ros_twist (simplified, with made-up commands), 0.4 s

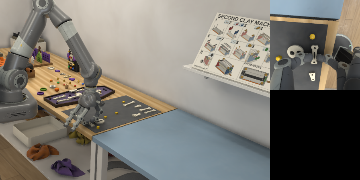R 397 -179 10, 0 0 -100, -98 -22 0, 8, tips 0 -18 158, 30 122 160, 0 13 160, -30 121 159. Base. Camera -275 -1666 786, 50 80 -34, 86 -51 7

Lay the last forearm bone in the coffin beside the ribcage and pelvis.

twist: {linear: {x: 0.000, y: 0.001, z: 0.084}, angular: {x: 0.00, y: 0.00, z: 0.00}}
gripper: {position: 0.000}
thumb: {thumb_x: 0.000, thumb_y: 0.004, thumb_z: 0.000}
index: {index_x: 0.000, index_y: -0.015, index_z: 0.011}
middle: {middle_x: 0.000, middle_y: -0.002, middle_z: -0.001}
ring: {ring_x: 0.000, ring_y: -0.011, ring_z: 0.009}
cmd_vel: {linear: {x: 0.000, y: 0.000}, angular: {z: 0.000}}
